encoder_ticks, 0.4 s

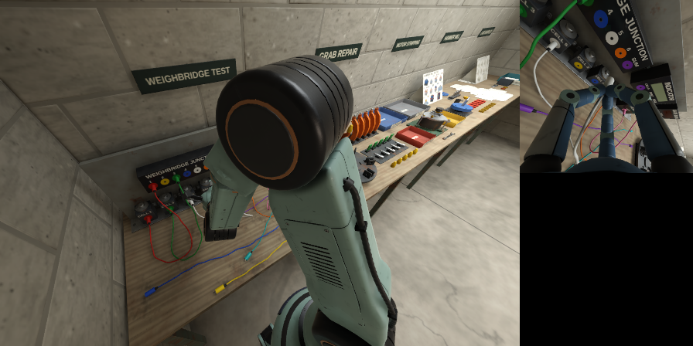R joints -25 18 139 44 -53 45, 507 87 1067, 89 -19 -41, 2 -89 45, 2, tips 0 -10 147, 6 3 145, -8 7 147. Torso joints 310. Base. Camera 40 167 1567, 62 -38 -69, -52 -85 0
1769,2257,3627,2548,1444,2558,2,0,-10,147,6,3,145,-8,7,147,310,0,0,2048

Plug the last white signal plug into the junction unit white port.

1842,2286,3568,2323,1507,2613,0,0,-6,145,4,2,144,-4,2,144,310,0,0,2048
